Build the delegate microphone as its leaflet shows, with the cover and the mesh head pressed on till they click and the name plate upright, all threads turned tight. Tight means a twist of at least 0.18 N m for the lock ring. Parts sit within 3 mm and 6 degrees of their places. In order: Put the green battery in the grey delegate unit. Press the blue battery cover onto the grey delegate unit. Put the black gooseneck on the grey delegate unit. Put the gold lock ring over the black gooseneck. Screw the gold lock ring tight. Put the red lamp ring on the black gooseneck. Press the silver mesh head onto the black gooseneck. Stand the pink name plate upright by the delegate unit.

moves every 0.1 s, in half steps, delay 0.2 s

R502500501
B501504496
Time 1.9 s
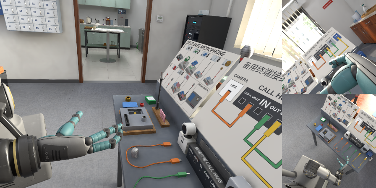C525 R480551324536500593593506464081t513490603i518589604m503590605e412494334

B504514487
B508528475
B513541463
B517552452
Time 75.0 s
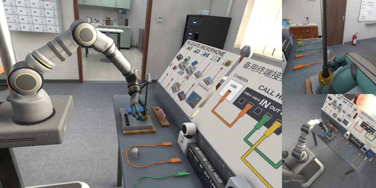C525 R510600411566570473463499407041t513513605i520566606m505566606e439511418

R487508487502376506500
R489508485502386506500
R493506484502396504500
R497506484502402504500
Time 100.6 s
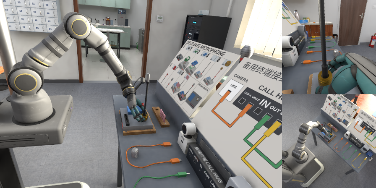C525 R509600411570571491488500401042t513512605i520566606m505566605e437508415

R489506487502386504500
R493506484502396504500
R499504484500400504500
R503502484500402502500
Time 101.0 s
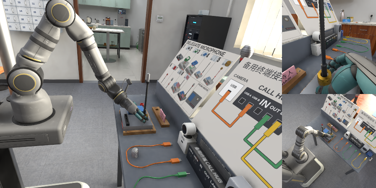C525 R508601411562571533547500412041t513513605i520566606m505566605e429501407

R505502484500404502500
R507502486502404502500
R509502486502404502500
R511500487502400502500
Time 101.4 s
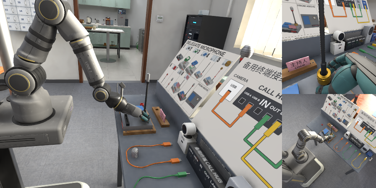C525 R508601410537572558584501445041t513513605i520566606m505566605e431500395

R514500491502396502500
R514500495504388502500
R516500497504380502500
R516500501504376502500
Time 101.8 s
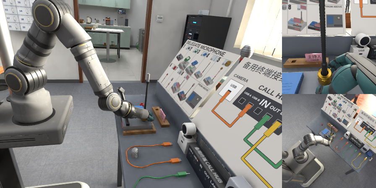C525 R509601410503572569600501495041t513513605i520566606m505566605e437505384

R516500501502380502500
R512500505500394502500
R506500504500418502500
R504500504500444500500
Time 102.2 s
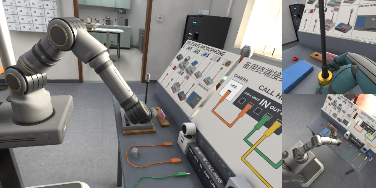C525 R511601410462571560585500553041t513513605i520566606m505566605e449519380

R502500502500468500500
hold
hold
hold
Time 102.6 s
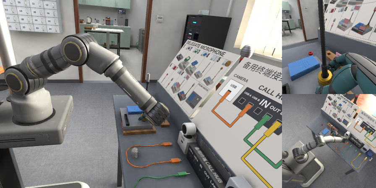C525 R511601410449571549569500572041t513513605i520566606m505566605e455526381

hold
R500498500502500500500t500503500i500497500m500498500
R500496500t500506500i500494500m500495500
hold
R500498500502502500500t500505500i500494500m500495500
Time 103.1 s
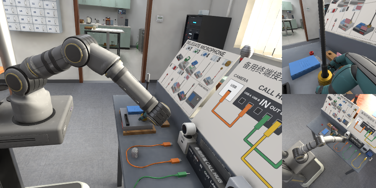C525 R511601410448571548569500573037t513515605i520563606m505564605e455526381

Rt500505500i500493500m500495500
Rt500505500i500493500m500495500
R500500500500502500500t500501499i500497499m500499500
R500500498500504500500t500506498i499496498m500498499
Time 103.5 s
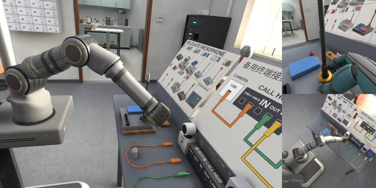C525 R511600411449570549569499572028t513518605i520558606m505559605e455526380

R498500498500510500500t501511497i499494498m500497498
R498500496500518500500t501514497i499492498m500495498
R496500494498536500500e471460489
R494500492498556502500
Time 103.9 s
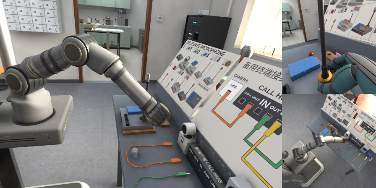C525 R511600410451570551572499570027t513520604i520558606m506559605e454525380

R490500492498578502500t501512498
R488502491498592502500
R486502493498600502500
R484504493498604502500
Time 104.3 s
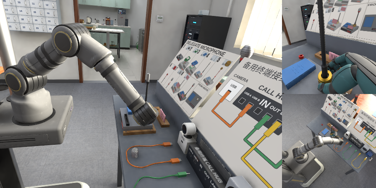C525 R510600410470570565591500542026t513520604i520558606m506559605e447515379

R484504493498606502500
R482504495498606502500
R482502497498602504500
R484502499500600502500
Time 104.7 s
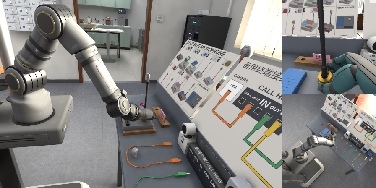C525 R510600410508570571599500490026t513520605i520558606m506559605e436505382

R484502501500598502500
R486502505500598502500
R486502507498600502500
R488502509498600502500
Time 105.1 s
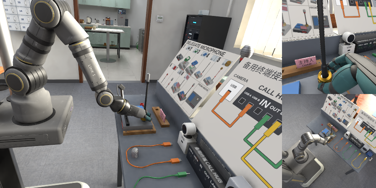C525 R509601410540570559582501443026t513521605i520559606m506559605e431501393

R489502511498602502500
R491502510500604502500
R493502512500606502500
R495502512500608502500
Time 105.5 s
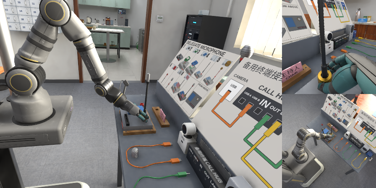C525 R509601411564571531543501410026t513520605i521559606m506559605e431501405

R497502512500608502500
R499502514500608502500t502512497
R501500512500608502500
R503500512500608502500
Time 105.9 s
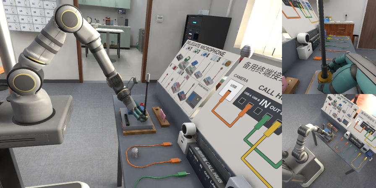C525 R509601411571571494490501401026t512520605i520558606m506559605e437508413

R505500512500606502500
R506500510500604502500
R506500508500592502500
R506500504500574500500
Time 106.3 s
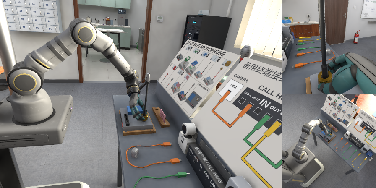C525 R510601412556571458439501421026t512520605i520558606m506559605e447521419

R504500502500550500500
R502500500500528500500
hold
hold
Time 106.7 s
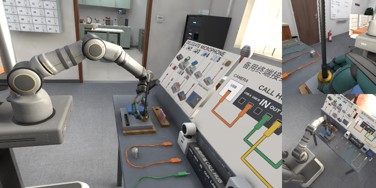C525 R510601412539571442417500445026t513520605i520558606m506559605e453532420

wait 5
R500498496
hold
hold
Rt503512497
hold
hold
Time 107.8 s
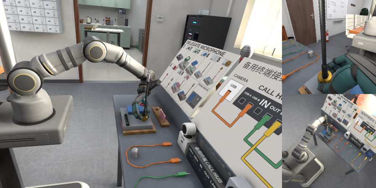C525 R510601412538571441416500446026t513519605i520558606m506558605e454532420

Rt501507499i499496499m500498500
R500500498500496498500t499500500i500501500m500501500
R500500498500490500500t500499500
R498500498500482500500t500499500i500502500m500502500
R496500496500466500500t501498500i500502500m500502500
R494500496500446500500t500497500i500503500m500503500
R490500494502418500500t500494500i500507500m500506500e442408493
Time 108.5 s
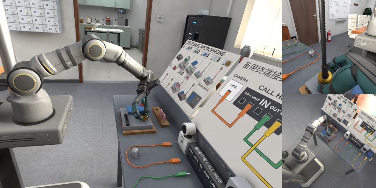C525 R510601411542571444420500440031t513517605i520560606m506561605e453529420

R488500493502396502500t500496500
R487502489502380502500i500504500
R485502489502372502500
R485504487502368504500
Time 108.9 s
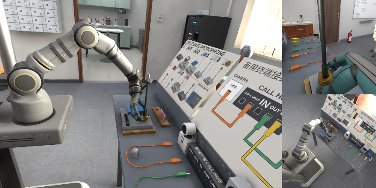C525 R510601411563571469455501410041t513513605i520566606m506566605e443515418

R485506487502368504500
R487506487502376504500
R491508486500386504500
R493506486500394504500
